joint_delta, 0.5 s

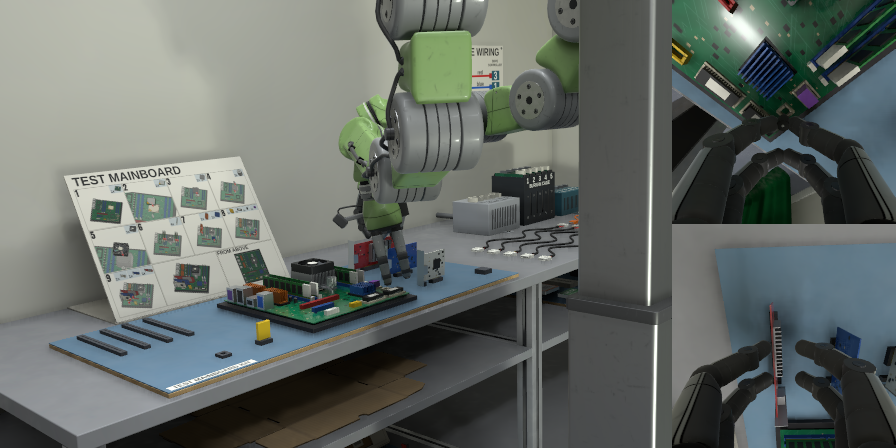R joints 9 33 35 29 139 120 -51, 645 -290 951, 0 0 -100, -100 -2 0, 23, tips 19 -20 147, 18 19 147, -18 19 147, -18 -20 147. L joints -35 3 54 44 145 129 -53, 438 -110 919, -14 -14 -98, 72 -70 0, 7, tips 18 10 147, 18 -13 147, -18 -5 145, -18 5 145. Torso joints 787. Base. Camera -551 967 1258, 72 -68 -16, -69 -72 -4

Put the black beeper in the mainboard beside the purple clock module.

R500501499499501500500499t500501500i500500500m500500500r500500500 L500498497504504494504493t500491496i500511496m500506497r500494497 B500500500
